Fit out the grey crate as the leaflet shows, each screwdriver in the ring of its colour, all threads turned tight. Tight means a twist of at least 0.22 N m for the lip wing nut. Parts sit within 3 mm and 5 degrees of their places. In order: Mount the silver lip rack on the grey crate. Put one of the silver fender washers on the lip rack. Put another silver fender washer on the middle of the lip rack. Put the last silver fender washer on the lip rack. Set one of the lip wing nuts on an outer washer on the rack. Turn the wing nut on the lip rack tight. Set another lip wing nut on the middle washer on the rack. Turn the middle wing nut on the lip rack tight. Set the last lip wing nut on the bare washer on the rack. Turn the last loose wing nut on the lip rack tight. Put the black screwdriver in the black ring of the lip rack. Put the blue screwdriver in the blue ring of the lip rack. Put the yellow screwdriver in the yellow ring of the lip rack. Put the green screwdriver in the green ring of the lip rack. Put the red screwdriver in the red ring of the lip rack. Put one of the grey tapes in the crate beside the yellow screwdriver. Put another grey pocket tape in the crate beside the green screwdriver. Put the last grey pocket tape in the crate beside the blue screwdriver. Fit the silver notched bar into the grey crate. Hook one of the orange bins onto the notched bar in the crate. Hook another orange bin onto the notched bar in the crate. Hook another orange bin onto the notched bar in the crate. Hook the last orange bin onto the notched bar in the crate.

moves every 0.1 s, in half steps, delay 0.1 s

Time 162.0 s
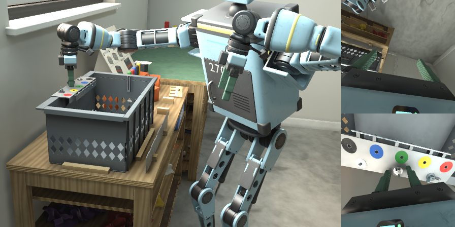C521 R405611624500600499528499404044e458572679 L549580518479598501498500400110e630537487

R510452517
R530458545500502500500
R548474578500504500503
R562490603500506498500e536492620
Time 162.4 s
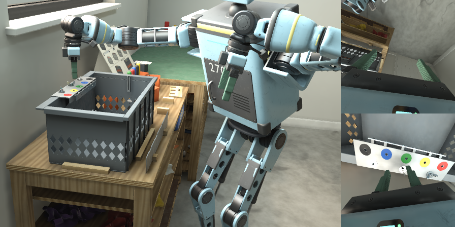C521 R410602633499600499527499404044e460570689 L549580518479598501498500400110e630537487

R571500616500508498500
R576506617500508498500
R576508617500508498500
R574508618500510498500
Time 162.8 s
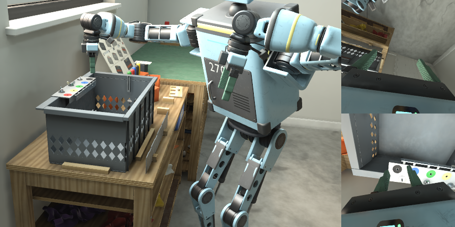C521 R426603658500600499521499402047e473565718 L549580518479598501498500400110e630537487

R574508618502510498500
R576508617502510498500e609420595
R575510615500510500500
R574514618498510500500
